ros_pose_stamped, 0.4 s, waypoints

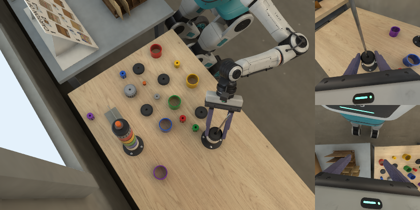R 300 53 298, 0 0 -100, 0 100 0, 128. L 370 690 107, 41 58 -70, 82 -58 0, 55. Base. Camera 632 824 1132, -10 -31 -94, -91 41 -4
right_pose: {position: {x: 0.3001, y: 0.0526, z: 0.2977}, orientation: {x: 0.000, y: -1.000, z: 0.000, w: 0.000}}
right_gripper: {position: 0.1280}
left_pose: {position: {x: 0.3698, y: 0.6896, z: 0.1069}, orientation: {x: -0.820, y: -0.424, z: -0.341, w: 0.176}}
left_gripper: {position: 0.0549}
base: {forward: 0.0000, left: 0.0000, turn_left: 0.000}

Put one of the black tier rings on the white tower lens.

right_pose: {position: {x: 0.3002, y: 0.0526, z: 0.2975}, orientation: {x: 0.000, y: -1.000, z: 0.000, w: 0.000}}
left_pose: {position: {x: 0.3698, y: 0.6893, z: 0.1050}, orientation: {x: -0.821, y: -0.424, z: -0.340, w: 0.174}}
left_gripper: {position: 0.0740}
